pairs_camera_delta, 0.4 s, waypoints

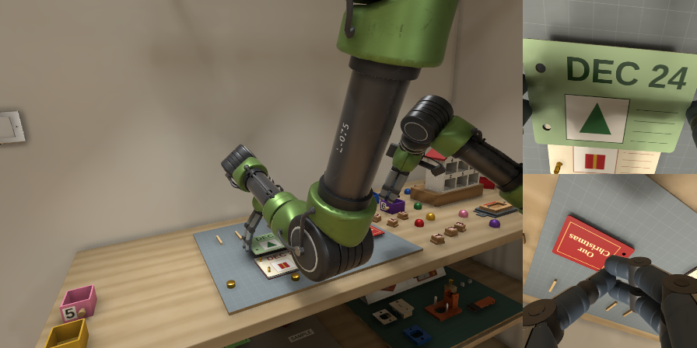R 328 56 762, -20 85 48, -52 33 -79, 0, tips 0 -4 144, 12 5 146, -12 5 146. L 27 180 813, 6 97 24, 92 -15 36, 126, tips 0 72 146, 12 -71 147, -12 -71 147. Base. Camera 415, -7 -97 -24

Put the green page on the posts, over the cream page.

R: position x=+0 y=+0 z=+0 thumb thumb_x=+0 thumb_y=+0 thumb_z=+0 index index_x=+0 index_y=-1 index_z=+0 middle middle_x=+0 middle_y=-1 middle_z=+0 | L: position x=+24 y=+16 z=-53 rotation rx=-0.5 ry=-0.5 rz=-0.1 grip=-14 thumb thumb_x=+0 thumb_y=-6 thumb_z=+2 index index_x=+0 index_y=+5 index_z=+1 middle middle_x=+0 middle_y=+5 middle_z=+2 | base forward=+0 left=+0 turn_left=+0.0
